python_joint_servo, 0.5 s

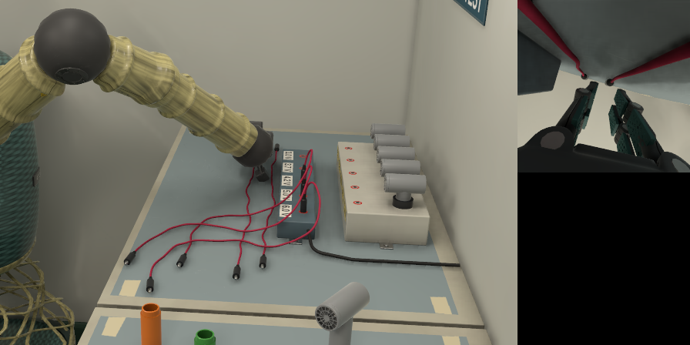R joints 136 33 32 111 51 -37 54, 713 16 40, 8 95 -29, -100 9 0, 31. Torso joints 317. Camera 643 -1654 627, 4 93 -37, 100 -3 3
arm.servo_j([2.380, 0.571, 0.563, 1.945, 0.890, -0.645, 0.940])
arm.gripper.move(0.031)
torso.move(0.317)

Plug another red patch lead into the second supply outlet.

arm.servo_j([2.355, 0.576, 0.567, 1.946, 0.891, -0.638, 0.917])
